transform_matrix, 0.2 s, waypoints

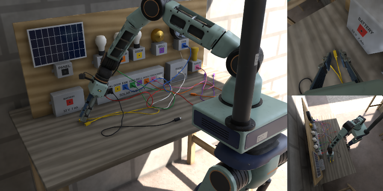R 584 376 29, 14 48 -86, 96 -29 0, 32. Base. Camera -566 803 684, 75 -50 -43, -56 -83 -3
matrix: 0.249 0.958 0.140 0.584 0.828 -0.286 0.483 0.376 0.503 -0.004 -0.864 0.029; gripper: 0.032
base: 0.000 0.000 0.000

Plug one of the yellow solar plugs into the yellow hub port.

matrix: 0.246 0.958 0.144 0.584 0.825 -0.285 0.488 0.376 0.509 -0.001 -0.861 0.029
